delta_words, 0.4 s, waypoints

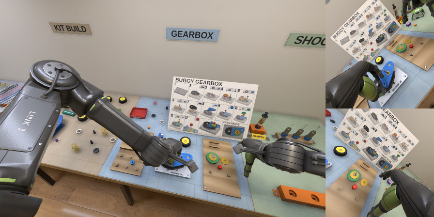R 316 515 293, 0 100 -1, 21 1 98, 96, tips 15 -13 123, 24 105 124, 6 106 125, -10 40 66, -21 39 59. L 42 532 301, 1 100 -1, -46 -1 -89, 23, tips 15 -28 124, 24 -66 125, 6 -66 125, -10 -41 66, -21 -39 59. Base. Camera 627, 0 65 76, 100 0 0

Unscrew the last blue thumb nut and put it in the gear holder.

R right 0t500501500i500500500m500500500l500500500 L left 3 down 30 away 2 tipaway 0 close 1t500500500i500500500m500501500r500500499l500500500 B500500500
